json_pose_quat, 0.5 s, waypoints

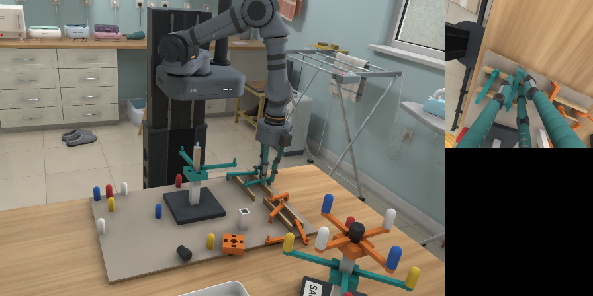R 428 144 868, 1 0 -100, 37 93 1, 26. Base. Camera 1320 -473 1467, -81 40 -43, 41 91 9
{"arm": {"position": [0.428, 0.144, 0.868], "rotation": [0.003, 0.188, 0.982, 0.003], "gripper": 0.026}, "base": [0.000, 0.000, 0.000]}

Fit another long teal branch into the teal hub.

{"arm": {"position": [0.428, 0.144, 0.867], "rotation": [0.003, 0.189, 0.982, 0.003], "gripper": 0.009}}
